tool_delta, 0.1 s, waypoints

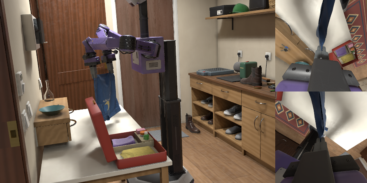R -205 259 2052, 13 99 -6, -87 14 48, 3. L -299 259 1879, 7 100 -3, 88 -7 -48, 4. Base. Camera 619, -1 20 98, 100 7 0

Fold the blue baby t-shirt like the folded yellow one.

R517468504504504518499 L490503504498498518499 B500500500
